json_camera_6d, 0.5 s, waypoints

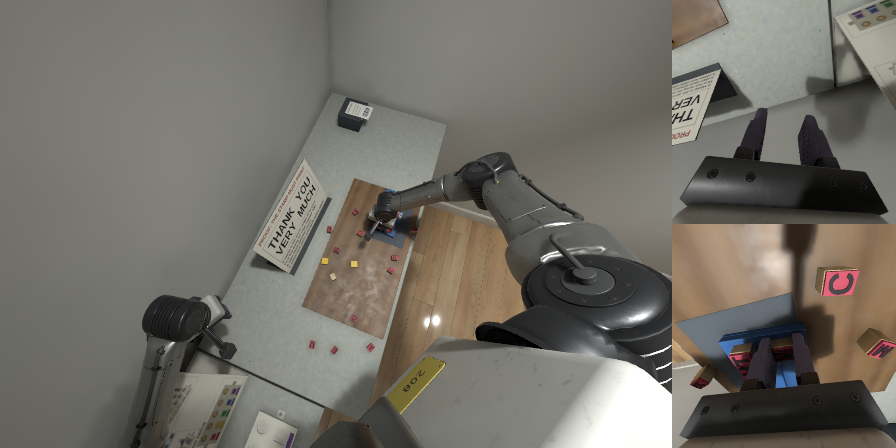R 171 1 993, 0 35 94, -91 -39 15, 23. L -299 237 625, 0 36 93, -77 60 -23, 40. Base. Head -40 69. Camera 966, 0 -36 -93
{"right": {"position": [0.171, 0.001, 0.993], "rotation": [-0.415, 0.852, -0.319, -0.910, -0.388, 0.149], "gripper": 0.023}, "left": {"position": [-0.299, 0.237, 0.625], "rotation": [0.640, 0.716, -0.279, -0.768, 0.596, -0.234], "gripper": 0.040}, "base": [0.000, 0.000, 0.000], "head": [-0.694, 1.199]}

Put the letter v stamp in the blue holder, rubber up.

{"right": {"position": [0.171, 0.002, 0.994], "rotation": [-0.416, 0.851, -0.320, -0.909, -0.387, 0.152], "gripper": 0.040}, "left": {"position": [-0.299, 0.237, 0.625], "rotation": [0.640, 0.716, -0.280, -0.768, 0.596, -0.233], "gripper": 0.040}, "base": [0.000, 0.000, 0.000], "head": [-0.694, 1.199]}
